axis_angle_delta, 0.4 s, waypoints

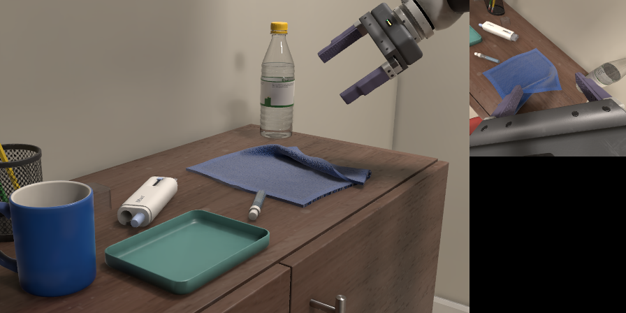R 423 -47 153, 69 39 -61, 70 -58 42, 105. Camera -38 821 306, 58 -76 -29, -79 -61 1

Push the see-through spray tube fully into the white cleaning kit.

position: 0.5 2.8 0.0; rotation: -0.55 -0.24 0.80 22.8; gripper: 9.6
